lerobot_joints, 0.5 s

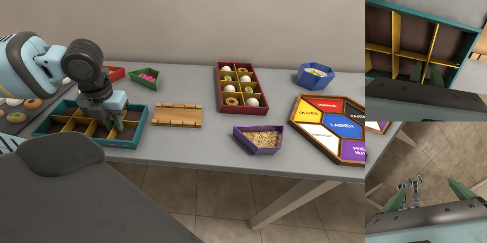R joints 157 65 -90 110 -62 115 -129, 396 -345 274, 0 0 -100, 0 -100 0, 110. L joints -36 88 67 134 90 -91 72, 339 401 28, 0 0 -100, 50 -87 0, 22. Torso joints 365. Base. Camera 193 46 405, 55 39 -74, 58 -81 0
{"right_j1.pos": 157.4, "right_j2.pos": 65.0, "right_j3.pos": -90.0, "right_j4.pos": 109.7, "right_j5.pos": -61.8, "right_j6.pos": 115.2, "right_j7.pos": -128.7, "right_grip.pos": 100, "left_j1.pos": -36.3, "left_j2.pos": 88.0, "left_j3.pos": 67.0, "left_j4.pos": 134.3, "left_j5.pos": 89.7, "left_j6.pos": -90.8, "left_j7.pos": 72.3, "left_grip.pos": 20, "t1.pos": 364.7, "forward.pos": 0.0, "left.pos": 0.0, "turn_left.pos": 0.0}

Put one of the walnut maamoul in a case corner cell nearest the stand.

{"right_j1.pos": 157.4, "right_j2.pos": 65.0, "right_j3.pos": -90.0, "right_j4.pos": 109.7, "right_j5.pos": -61.8, "right_j6.pos": 115.2, "right_j7.pos": -128.7, "right_grip.pos": 100, "left_j1.pos": -33.4, "left_j2.pos": 88.2, "left_j3.pos": 69.0, "left_j4.pos": 133.9, "left_j5.pos": 93.0, "left_j6.pos": -94.2, "left_j7.pos": 72.3, "left_grip.pos": 20, "t1.pos": 364.7, "forward.pos": 0.0, "left.pos": 0.0, "turn_left.pos": 0.0}
